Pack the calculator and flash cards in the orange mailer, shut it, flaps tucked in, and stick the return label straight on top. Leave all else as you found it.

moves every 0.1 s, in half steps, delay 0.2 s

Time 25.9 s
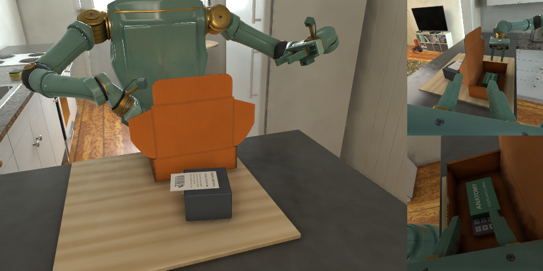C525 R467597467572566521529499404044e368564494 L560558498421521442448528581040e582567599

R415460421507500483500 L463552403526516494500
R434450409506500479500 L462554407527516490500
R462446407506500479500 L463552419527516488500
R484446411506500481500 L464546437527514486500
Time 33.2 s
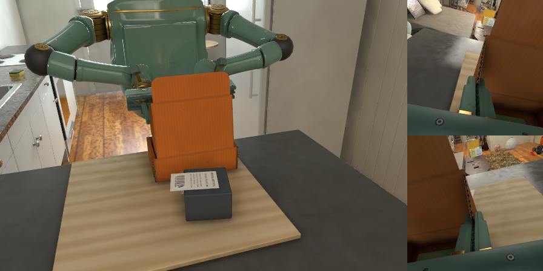C525 R462586455526532409404500473002e379548486 L515587472530531410405499468002e568553546

R496518524465502489500 L490524523467498487500
R496522524467500489500 L492528523467500487500
R496524522467500491500 L492530521469500489500
R496522520473500492500 L494526519473500490500
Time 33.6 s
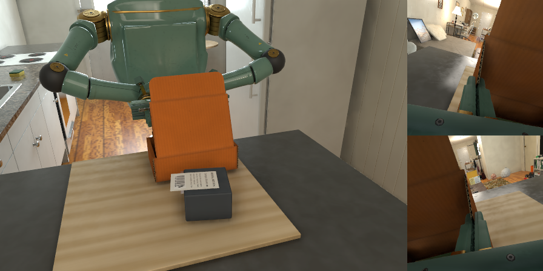C525 R462590460523505403403503477002e385562489 L513590477535505406406496465002e562566546

R497516516479500494500 L493522515479500492500
R499510510488498497500 L495514510489500493500
R501504506496498498500
hold
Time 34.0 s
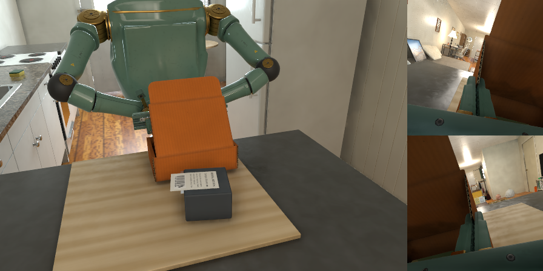C525 R461594463522485404403504477002e387572493 L512595480535485407406494466002e558574548

hold
L498504502502500498522
L501504506
L496506524
